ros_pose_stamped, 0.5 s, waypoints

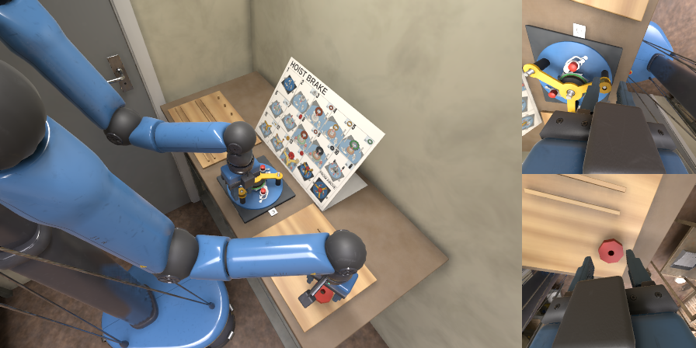R 434 -433 67, 0 0 -100, 39 -92 0, 60. L 384 -101 94, -5 2 -100, -100 -4 5, 34. Base. Camera 210 -524 790, 30 52 -80, 86 -51 -1
right_pose: {position: {x: 0.4339, y: -0.4326, z: 0.0666}, orientation: {x: -0.981, y: -0.196, z: 0.000, w: 0.000}}
right_gripper: {position: 0.0605}
left_pose: {position: {x: 0.3844, y: -0.1012, z: 0.0944}, orientation: {x: 0.722, y: -0.691, z: -0.027, w: 0.011}}
left_gripper: {position: 0.0336}
base: {forward: 0.0000, left: 0.0000, turn_left: 0.000}

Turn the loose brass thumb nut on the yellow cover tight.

right_pose: {position: {x: 0.4345, y: -0.4352, z: 0.0661}, orientation: {x: -0.981, y: -0.196, z: 0.000, w: 0.002}}
left_pose: {position: {x: 0.3563, y: -0.0820, z: 0.0864}, orientation: {x: 0.722, y: -0.691, z: 0.030, w: -0.007}}
left_gripper: {position: 0.0338}
base: {forward: 0.0003, left: -0.0006, turn_left: -0.001}
